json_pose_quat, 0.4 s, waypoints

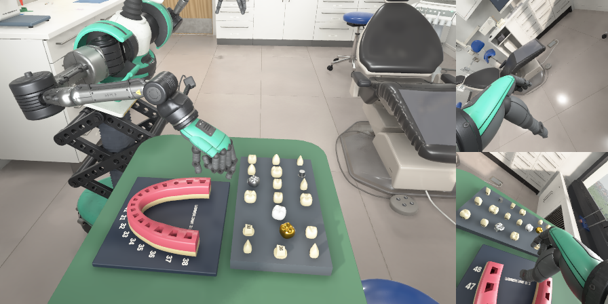R 483 -579 129, -1 1 -100, 98 -17 -1, 40, tips 15 7 125, 15 79 126, 6 44 74, -10 40 67, -21 39 60. L 408 435 279, 0 0 -100, -100 0 0, 96, tips 15 12 123, 21 -106 124, 4 -106 125, -13 -107 122, -28 -104 102. Base. Camera 584 -1186 584, -10 83 -55, 99 11 -1
{"right": {"position": [0.483, -0.579, 0.129], "rotation": [0.006, -0.766, -0.643, 0.003], "gripper": 0.040, "thumb": [0.015, 0.007, 0.125], "index": [0.015, 0.079, 0.126], "middle": [0.006, 0.044, 0.074], "ring": [-0.010, 0.040, 0.067], "little": [-0.021, 0.039, 0.060]}, "left": {"position": [0.408, 0.435, 0.279], "rotation": [0.000, -0.707, 0.707, -0.002], "gripper": 0.096, "thumb": [0.015, 0.012, 0.123], "index": [0.021, -0.106, 0.124], "middle": [0.004, -0.106, 0.125], "ring": [-0.013, -0.107, 0.122], "little": [-0.028, -0.104, 0.102]}, "base": [0.000, 0.000, 0.000]}

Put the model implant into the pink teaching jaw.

{"right": {"position": [0.572, -0.524, 0.128], "rotation": [0.003, -0.743, -0.670, 0.003], "gripper": 0.019, "thumb": [0.015, 0.023, 0.125], "index": [0.015, 0.068, 0.126], "middle": [0.006, 0.043, 0.074]}, "left": {"position": [0.408, 0.435, 0.278]}}
